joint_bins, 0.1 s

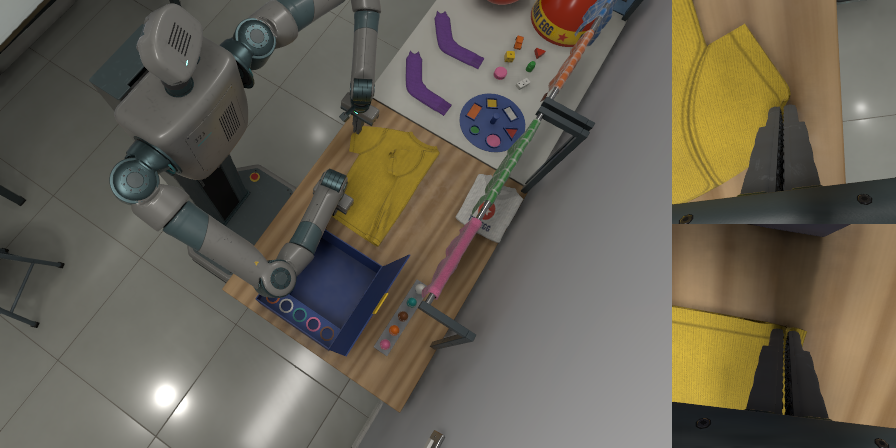R joints 62 2 -97 99 -119 87 10, 420 112 15, -1 0 -100, -100 0 1, 3. L joints 64 81 -110 130 54 -60 -30, 320 429 14, 0 0 -100, -100 0 0, 2. Torso joints 777. Base. Camera 711 -343 1586, -15 26 -95, 83 55 1

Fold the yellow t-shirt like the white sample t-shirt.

129 128 129 127 131 129 126 7 131 131 130 131 132 124 126 11 128 128 128 128
